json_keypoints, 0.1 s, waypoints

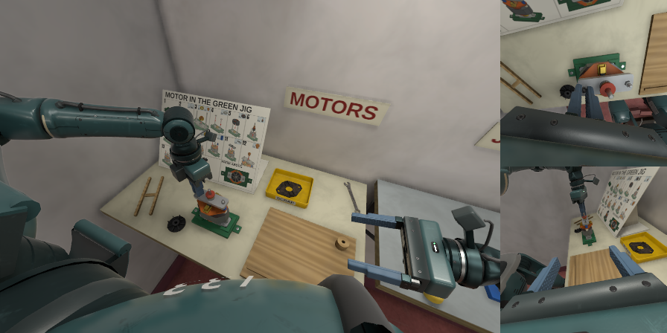R 340 -85 199, 1 95 -31, 100 -1 0, 92. L 357 307 133, -1 -1 -100, -37 -93 1, 9. Base. Head 24 44. Camera 104 33 555, 66 29 -69, 41 -91 0
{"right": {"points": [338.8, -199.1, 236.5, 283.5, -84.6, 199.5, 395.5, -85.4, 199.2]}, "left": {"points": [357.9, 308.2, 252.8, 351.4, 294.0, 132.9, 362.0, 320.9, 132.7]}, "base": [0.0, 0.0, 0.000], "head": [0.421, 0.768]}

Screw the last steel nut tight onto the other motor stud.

{"right": {"points": [338.6, -199.0, 236.4, 283.7, -84.2, 199.6, 395.7, -85.4, 199.1]}, "left": {"points": [358.0, 309.7, 253.2, 350.5, 290.3, 133.5, 364.1, 326.8, 133.0]}, "base": [-0.2, 0.0, 0.000], "head": [0.414, 0.753]}
